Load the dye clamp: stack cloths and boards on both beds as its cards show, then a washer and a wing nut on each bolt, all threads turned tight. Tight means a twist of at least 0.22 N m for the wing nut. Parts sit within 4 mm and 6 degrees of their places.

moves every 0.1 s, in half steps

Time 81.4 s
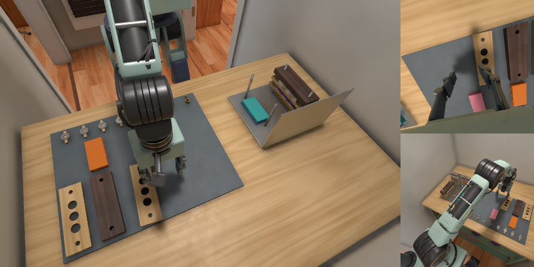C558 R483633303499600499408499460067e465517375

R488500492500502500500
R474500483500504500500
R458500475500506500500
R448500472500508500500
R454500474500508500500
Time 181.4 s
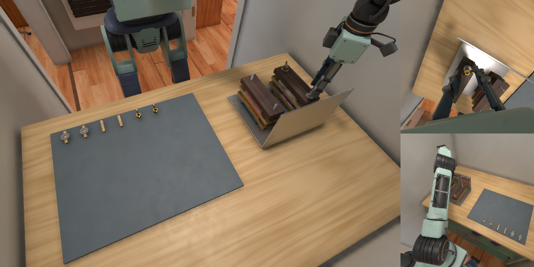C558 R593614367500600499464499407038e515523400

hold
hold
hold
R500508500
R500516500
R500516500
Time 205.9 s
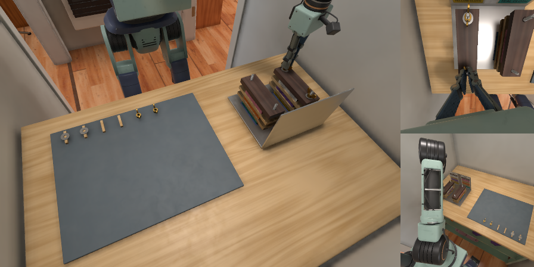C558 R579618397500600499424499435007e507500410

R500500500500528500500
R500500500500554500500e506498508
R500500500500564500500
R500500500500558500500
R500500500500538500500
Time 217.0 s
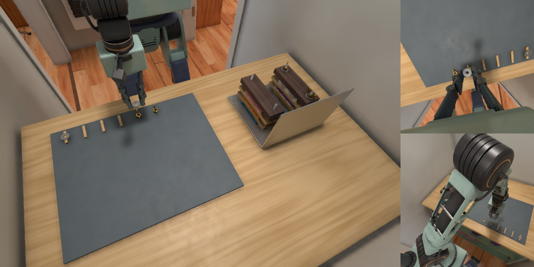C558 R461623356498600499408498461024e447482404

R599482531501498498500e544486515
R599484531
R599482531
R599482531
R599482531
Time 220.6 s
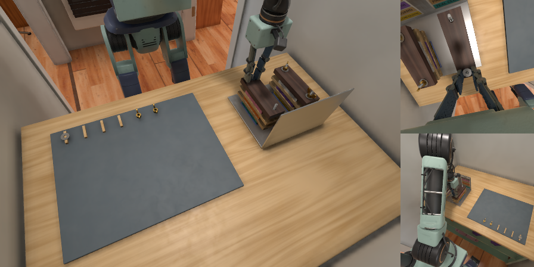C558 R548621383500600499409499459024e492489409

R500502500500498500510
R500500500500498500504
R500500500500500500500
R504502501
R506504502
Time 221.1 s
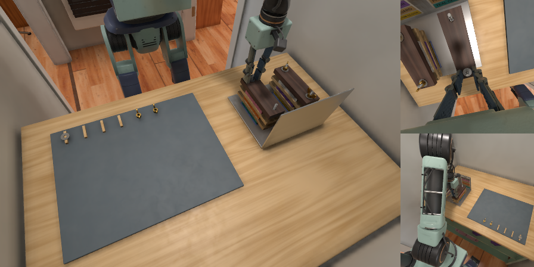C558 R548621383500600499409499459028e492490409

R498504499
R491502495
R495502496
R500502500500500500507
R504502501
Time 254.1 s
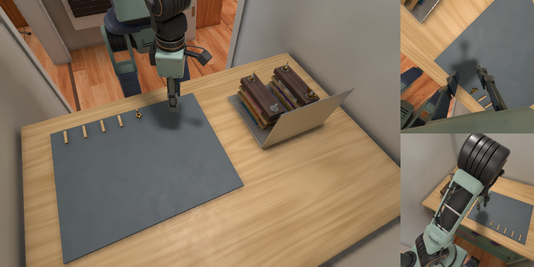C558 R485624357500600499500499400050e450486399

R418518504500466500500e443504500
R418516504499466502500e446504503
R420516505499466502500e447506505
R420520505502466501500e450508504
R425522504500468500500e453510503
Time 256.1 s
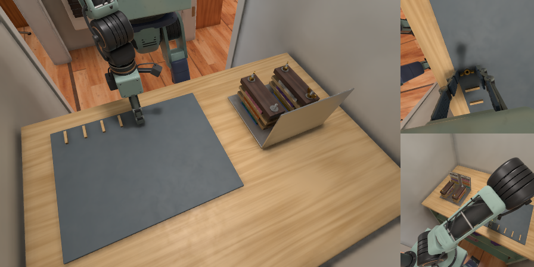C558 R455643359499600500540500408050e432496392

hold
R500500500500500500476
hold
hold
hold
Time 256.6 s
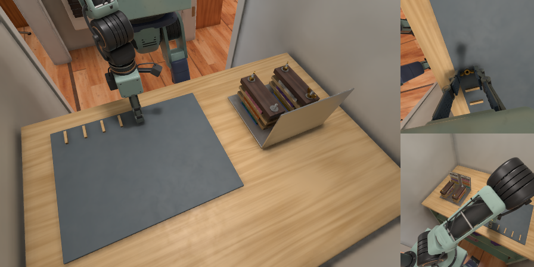C558 R455643359499600500540500408039e432496392

hold
hold
R500490500
R500470500
R506446500500502500500
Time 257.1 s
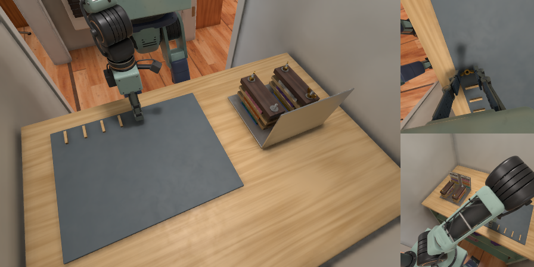C558 R455638359499600500540500408038e431494394

R517422499500504500500
R540420499500508500500
R570438498500514500500
R592456495503518499500
R603468495503518499500
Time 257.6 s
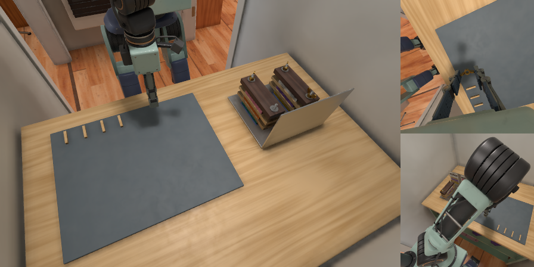C558 R473621358499600500529500404038e438484403

R603476495500520500500
R605478495500522500500
R605478495501520498500e547508486
R606478493499520497500e547510486
R604476493498520499500
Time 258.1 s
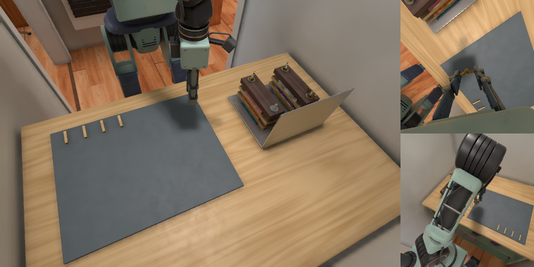C558 R502615356499600499509499400038e453485400

R605476495500520500500
R605478495501522498500
R604478493501522498500
R606476493498520499500
R607476496498520499500
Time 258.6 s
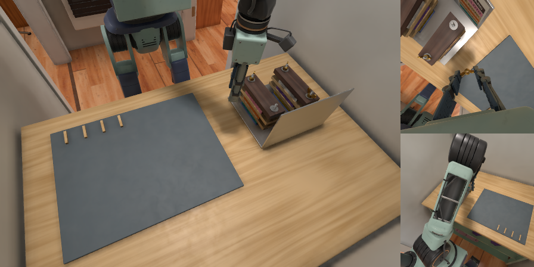C558 R531608355499600499489499401038e470490396

R605476495499520497500
R602476492499520497500
R597480495500518500500
R583486497500516500500
R565502496499512497500
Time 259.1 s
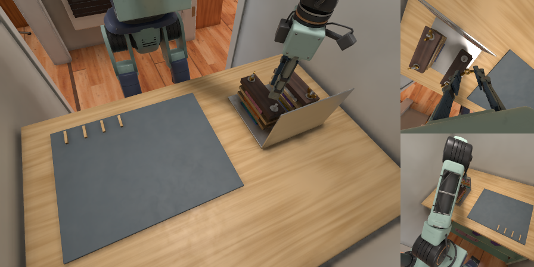C558 R557603353499600500472499404038e487499395

R541524497499508497500e527530488
R522540497e517528487
R509544499498502499500e510522489
R502532501e504512493
R500514500e501504496
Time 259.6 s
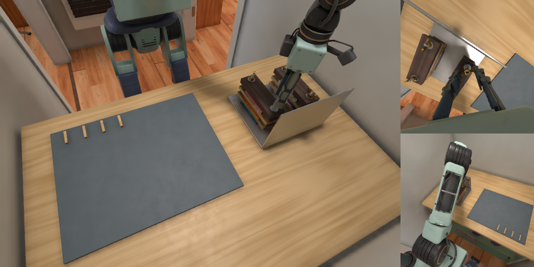C558 R562612353499600499469498405038e492506392

hold
hold
hold
R500502500
R499506502
R499510502
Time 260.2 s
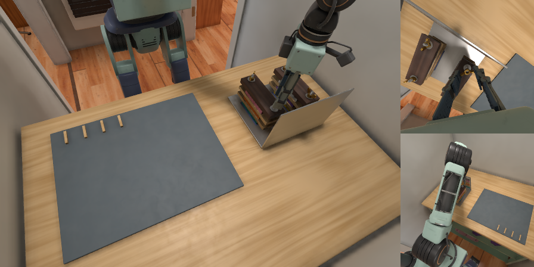C558 R561613353499600499469498405038e492506392

R500510500
R500512500
R500512500
R498508499
hold
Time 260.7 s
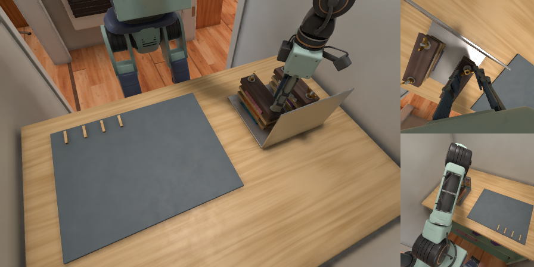C558 R561615353499600498469498405038e493507391

hold
hold
R500508500
R500516500
R500516500
R500512500503508499500
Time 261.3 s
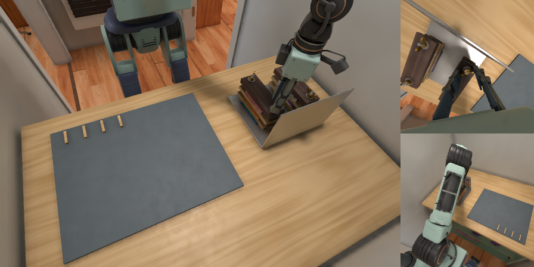C558 R561618353499600499469498405038e493508391

R500506500501544498500
R499504502500584500500
R499504502502604501500
R499504502502606501500
R499504502500604500500
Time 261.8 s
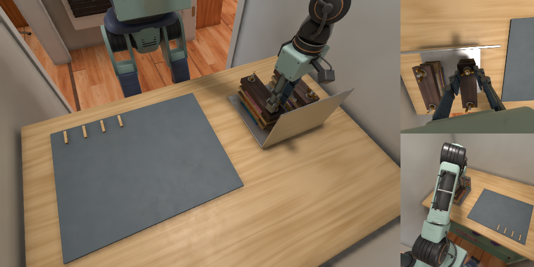C558 R562618353500600499414499450038e498506395

R499504502500604500500
R499504502500608500500
R499504502500600500500
R499498502500564500500
R499494502
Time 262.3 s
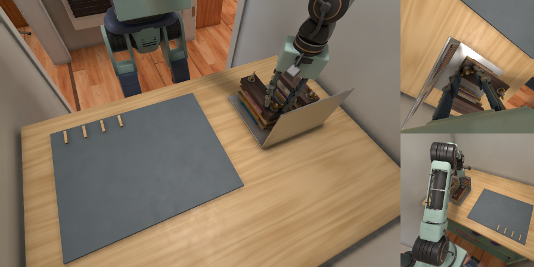C558 R562618353499600499405500532038e503505401

hold
hold
R499496502501502498510
R498498499
R495496490500500500500
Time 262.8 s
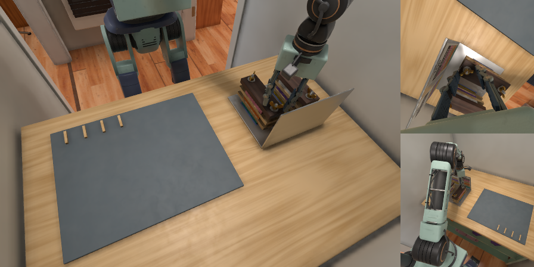C558 R561617353500600499406500534049e503504401

R493496477
R493498472
R492500474
R494502485
hold
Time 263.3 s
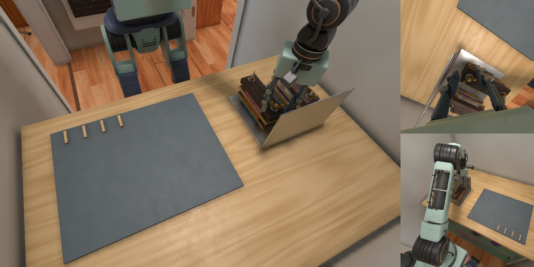C558 R559617347500600499406500534049e502506398

hold
R500498500500500500460
R500500500500500500460
R500500500500500500460
R500500500500500500464
R500500500
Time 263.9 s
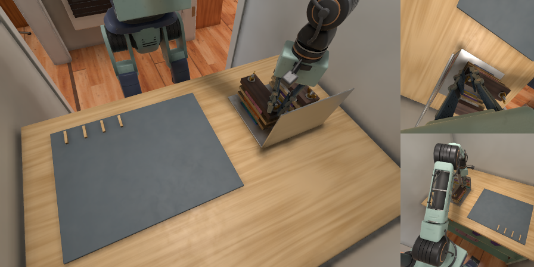C558 R559617347500600499406500534009e502506398

hold
R497500503
R481500513500498500500e483484501
R466500525500496500500
R478500539500496500500
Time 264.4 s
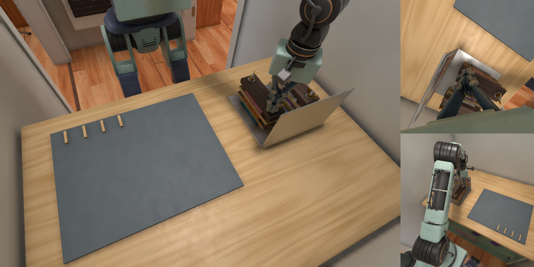C558 R556617350500600499405500532000e499503399

R505500548500496500500
R528500548502494501500
R540500539502494501500
R548500514500496500500
R549502491500496500500
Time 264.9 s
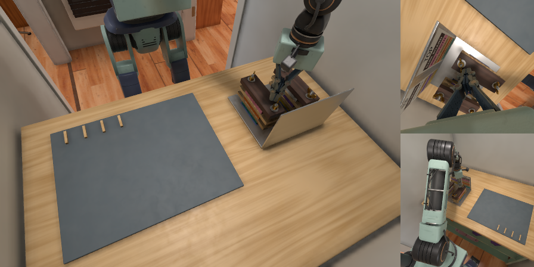C558 R561617359500600499404500529000e502502403

R540502469500496500500
R519502451500494500500
R498500444
R484500446499496497500
R463500464500496500500
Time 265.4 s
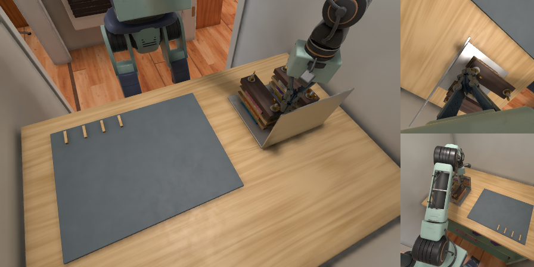C558 R566617348500600499403500524000e505510398

R450500492500494500500
R446500511
R451500528499496502500
R475500542499494502500
R502500551500494500500
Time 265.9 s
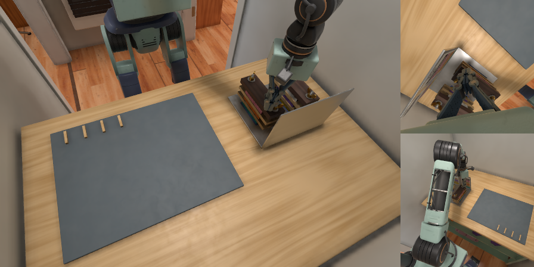C558 R555617351500600499402500520000e498502400

R523500550502496501500
R538500538502496501500
R549500517502494501500
R553502495500494500500
R543502472
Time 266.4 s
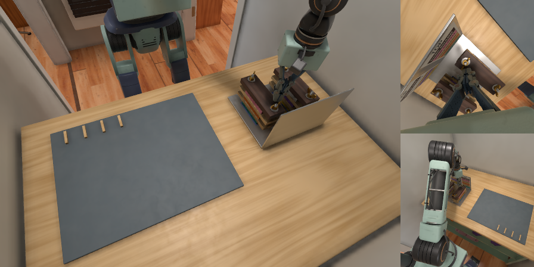C558 R563617359500600500401500516000e504504402

R520502454500496500500
R500500443500496500500
R487500445499496497500
R466500463498496499500e474498478
R451500488500494500500e466478488
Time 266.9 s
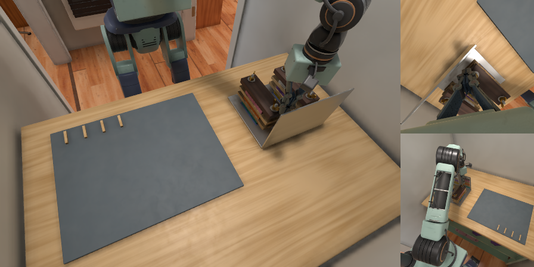C558 R564618347500600499401500511000e503510396

R447500507500494500500e466464501
R450500523500496500500
R475498542500496500500
R497500552500494500500
R519500551501494503500
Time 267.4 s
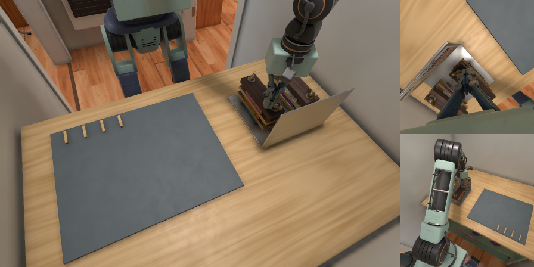C558 R555618354500600499400500506000e497501399

R537500540502496501500
R551500519502496501500
R552502501500496500500
R544502477500496500500
R522502455500496500500
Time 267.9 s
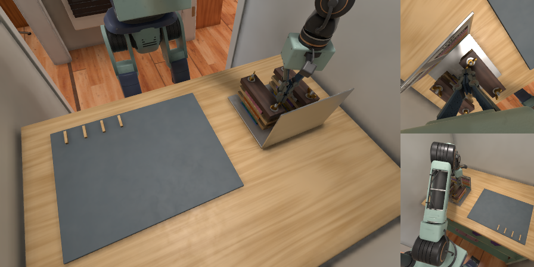C558 R567618357499600499400499502000e504506400

R505500442501494498500
R491500444499494497500
R469500462498496499500
R452500486500496500500
R447500505500496500500
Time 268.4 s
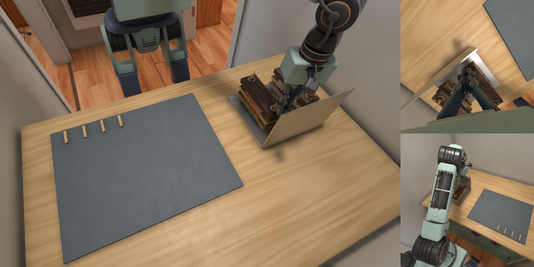C558 R562618347500600500400500498000e501509395

R449500521500496500500
R470500538500494500500
R492500550499494502500
R515500549499496502500
R531500538500496500500
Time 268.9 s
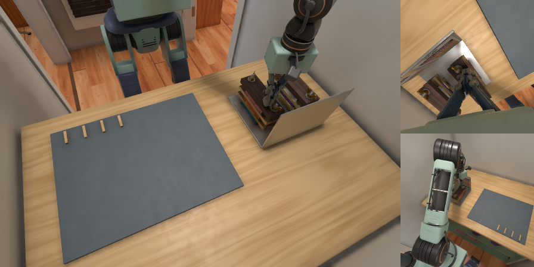C558 R556618356500600499400500493000e497501400

R525500519
hold
R502500501
hold
R504500499
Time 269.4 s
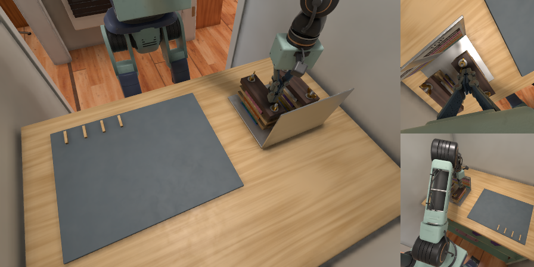C558 R559618359500600499400500492000e499501401

R520500503
R537500502
R539500490
R530502472
R519500458
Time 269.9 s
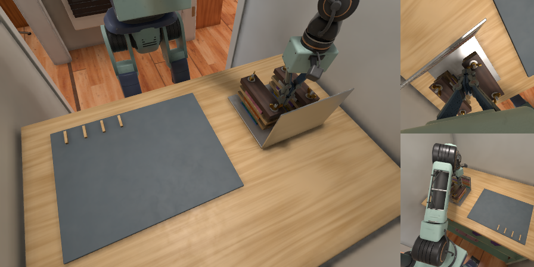C558 R567618356500600500400499492000e504507400

R507500456
R489500456e491520476
R479500463
R482502479
R492500491
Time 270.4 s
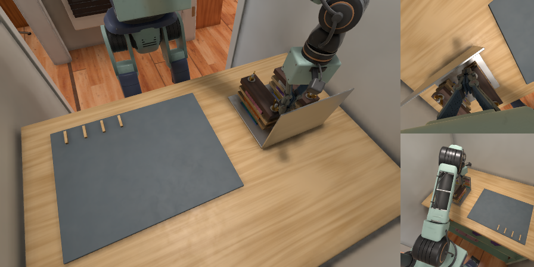C558 R565618347500600500400500492000e502511395

hold
hold
R502492501
R506484502499498502500
R501480511500494500500
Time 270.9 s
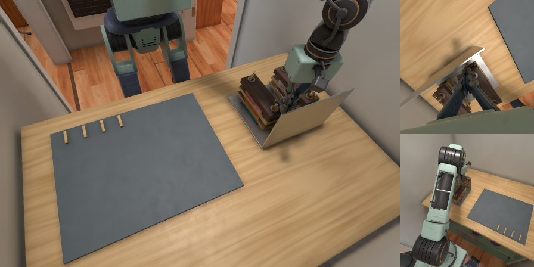C558 R566616347500600499400500491000e502511395

R489484520500490500528
R478490526500488500500
R478496528500478500500
R485500518500448500500
R494502506500416500500
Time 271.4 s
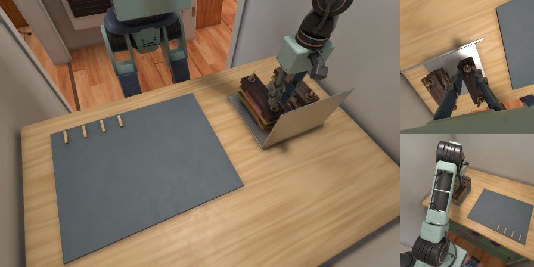C558 R561614353500600499408500460028e498504397

R500500500500402500500
R500500500499400502500
R500500500499400502500
R500502500502400501500
R501500498502402501500e479516476
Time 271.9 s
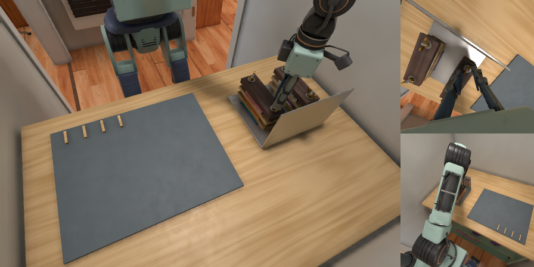C558 R561614353499600499470499405028e493507392

R500500500500400500500
R500500500500400500500
R500500500500400500500
R500500500500400500500
R500502500500400500500
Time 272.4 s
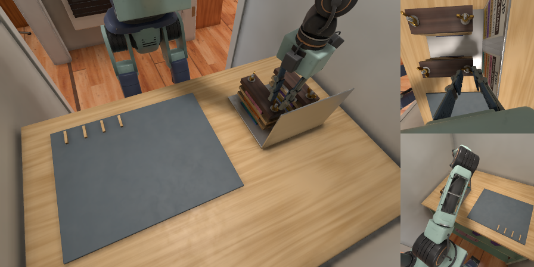C558 R562614353499600499568500427028e489511387

R500500500500400500500e482518479
R500500500500400500500
R500500500500400500500
R499502502500408500500
R500508500500442500500
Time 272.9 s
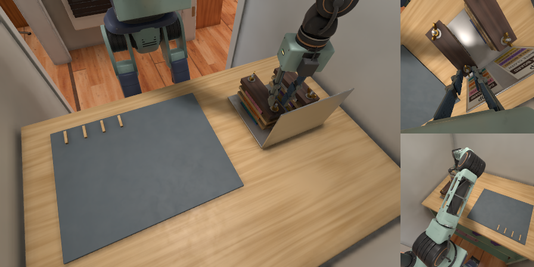C558 R561615353499600499600501502028e485515382

R500514500
R502518501
R500516500
hold
R500502500
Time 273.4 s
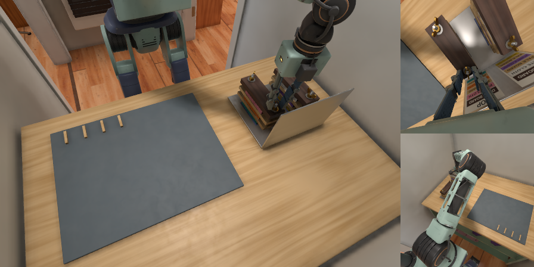C558 R561618353499600499599501511028e485517381

R502500501500500500480
hold
R500500500
hold
R500500500500508500500
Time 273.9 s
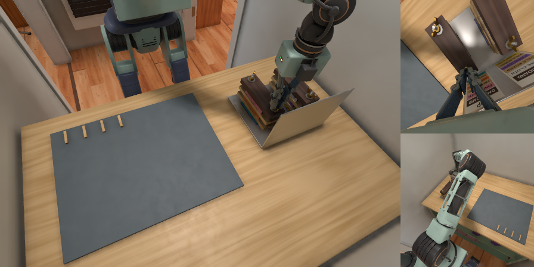C558 R562618353499600499599501510007e485517381

R500500500500546500500
R500500500500586500500e507488511
R500500500500604500500
R500500500500600500500
R500500500500562500500
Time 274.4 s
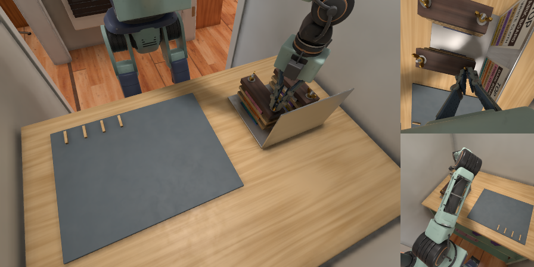C558 R562618353500600499578500438008e488514384

hold
hold
hold
R500500500500526500500
R500500500500554500500
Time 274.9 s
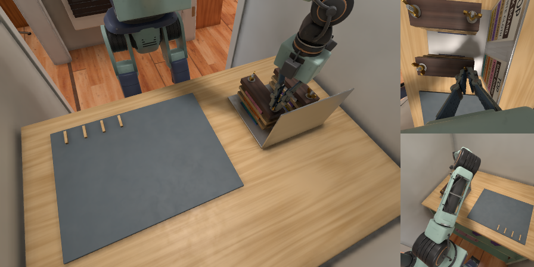C558 R562618353500600500566500425008e489513385

R500500500499562502500
R500500500499558502500
R498500499500536500500
hold
R500500500500502500500
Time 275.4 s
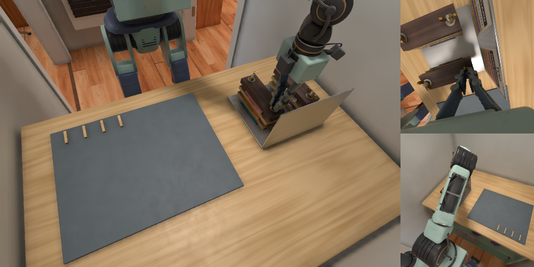C558 R562618353500600499538500407008e491511387

hold
R500500500500504500500
R500500500500526500500e500500500
R500500500500550500500
R500500500500562500500
R500500500500558500500
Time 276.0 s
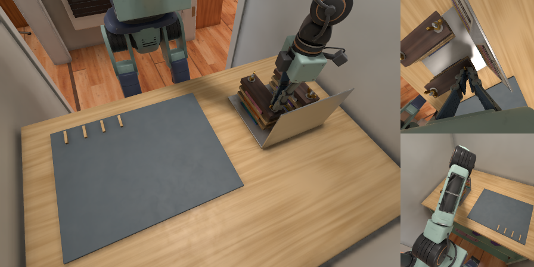C558 R562618353500600499507499400008e492510389

R500500500500536500500
hold
hold
R500500500500526500500
R500500500500552500500
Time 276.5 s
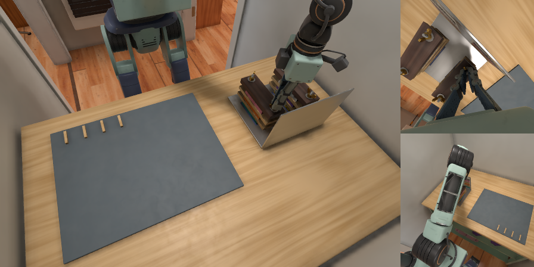C558 R562618353500600499483499401008e493509390

R499500502500560500500
R499500502500556500500
R499500502500534500500
hold
hold
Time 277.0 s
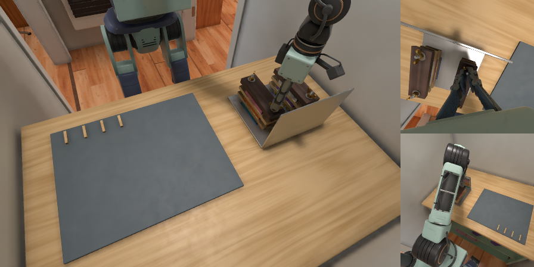C558 R562618353500600499448499415008e495507393

R500500500502526501500
R500500500502552501500
R499500502500560500500
R499500502499556502500
R500500500499534502496
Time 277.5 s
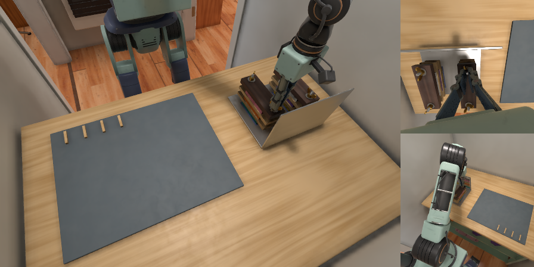C558 R562618353500600499418499443008e498507395

R500500500500512500497
Re494502494
hold
hold
hold
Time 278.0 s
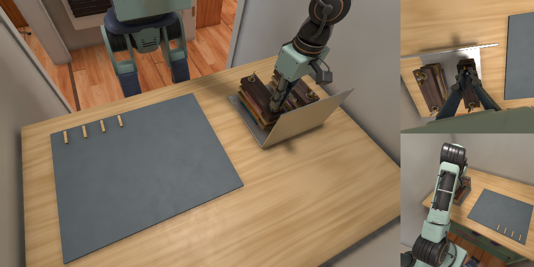C558 R562618353500600499415499447007e497507395

R500500500500526500500
R500500500500554500500
R500500500500564500500
R500500500500558500500
R500500500500536500500
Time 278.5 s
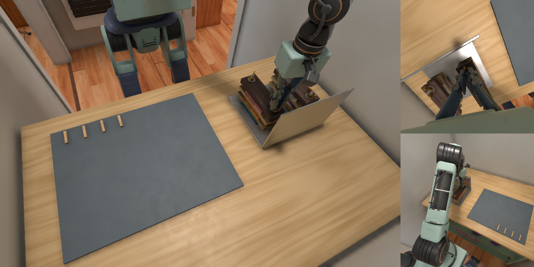C558 R562618353500600499401500485007e500506397

R500500500500514500500
hold
hold
R500500500500526500500
R500500500500552500500
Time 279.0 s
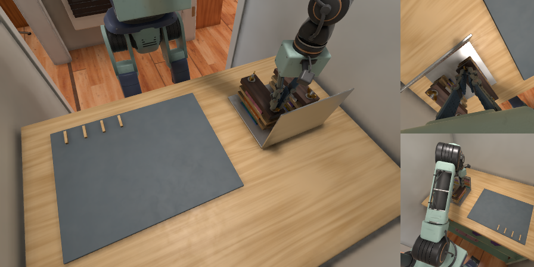C558 R562618353500600499400500498008e501506398

R499500502500562500509
R500502500500562500506
R500502500500542500500
R500502500500520500490
R500502500500512500491
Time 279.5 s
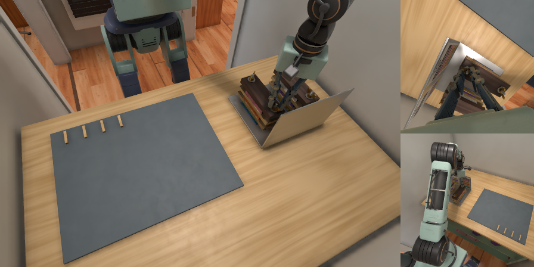C558 R562618353500600499405500532018e503505401

hold
hold
hold
R500502500500510500518
hold
hold
